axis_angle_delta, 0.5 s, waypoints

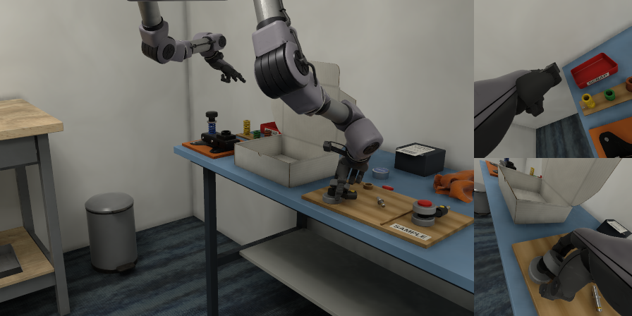R 262 -336 845, -8 19 -98, 86 50 3, 53, tips 15 13 124, 24 81 125, 5 80 125, -11 40 66, -27 38 59. L 592 425 1006, 0 0 -100, -100 0 0, 0, tips 55 -91 68, 30 -143 97, 5 -40 64, -20 -145 97, -44 -122 85. Base. Camera -855 -1005 1342, 69 66 -30, 69 -73 -1

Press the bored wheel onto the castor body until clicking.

right position: -0.2 -0.2 0.5; rotation: -0.42 0.88 0.22 5.1; gripper: 6.1; thumb: 0.0 -0.3 0.0; index: 0.0 0.5 0.0; middle: 0.0 0.4 0.0; ring: 0.0 0.0 0.0; little: 0.0 0.0 0.0
left position: 0.0 0.0 0.0; thumb: 0.0 0.0 0.0; index: 0.0 0.0 -0.2; middle: 0.0 0.0 0.0; ring: 0.0 0.0 0.0; little: 0.0 0.0 0.0
base: 0.0 0.0 0.0
